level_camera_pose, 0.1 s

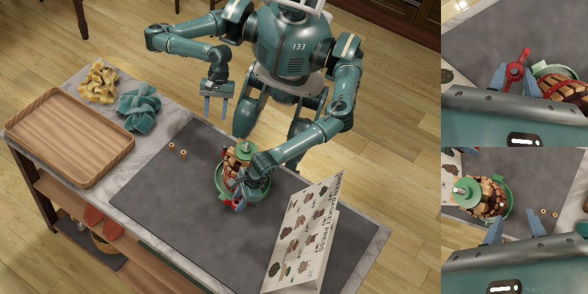R 30 1307 1117, -5 90 -43, -99 1 12, 47. L 108 1432 850, -33 94 -9, -23 1 97, 33. Base. Camera 1594, 3 80 60, 100 -4 0
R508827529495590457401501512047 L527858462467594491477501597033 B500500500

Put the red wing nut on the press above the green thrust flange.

R497828538496592461401501512047 L528845464468594488468501595000
